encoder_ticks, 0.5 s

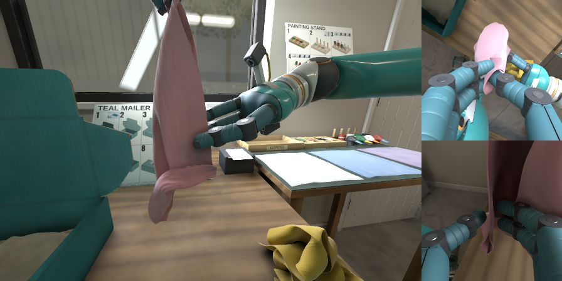R joints 42 81 -33 125 142 -42 18, 362 -105 233, -3 94 -34, 100 3 -1, 12, tips 0 -15 146, 12 14 147, -12 14 146. L joints 140 28 -80 72 -57 98 0, 419 -87 406, 0 1 -100, 24 -97 -1, 0, tips 0 2 146, 12 -5 147, -12 -5 148. Torso joints 446. Base. Head -25 15. Camera 190 -39 276, 88 -41 -26, -42 -91 0
2529,2972,1672,3473,3667,1568,2257,12,0,-15,146,12,14,147,-12,14,146,3637,2366,1133,2866,1395,3162,2045,0,0,2,146,12,-5,147,-12,-5,148,446,0,0,2048,1764,2218

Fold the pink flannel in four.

2529,2972,1672,3473,3667,1568,2257,1,0,-8,146,12,7,147,-12,9,146,3637,2366,1133,2866,1395,3162,2044,0,0,-21,131,12,12,138,-12,14,137,446,0,0,2048,1766,2219
